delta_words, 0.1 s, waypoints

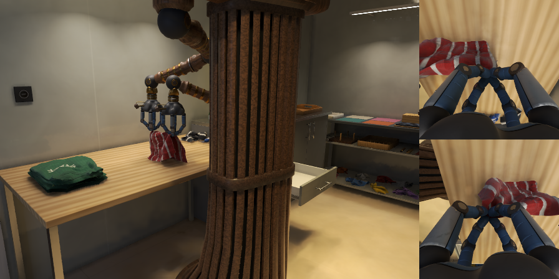R -203 336 1632, -2 100 -2, -2 2 100, 9, tips 0 -16 174, 12 -2 172, -1 13 172, -13 -1 171. L -347 336 1773, -2 100 -1, -100 -2 -2, 2, tips 0 13 173, 10 2 171, 1 -8 171, -10 0 171. Base. Camera 1319, 0 22 98, 100 0 0

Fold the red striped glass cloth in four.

R left 10 up 11 near 11 tipaway 1 ccw 1 tipright 1 close 9t500522485i472502478m501472479r529501479 L left 11 up 12 near 10 tipaway 1 tipright 1 close 2t500480486i474499479m499525480r527500480 B500499500
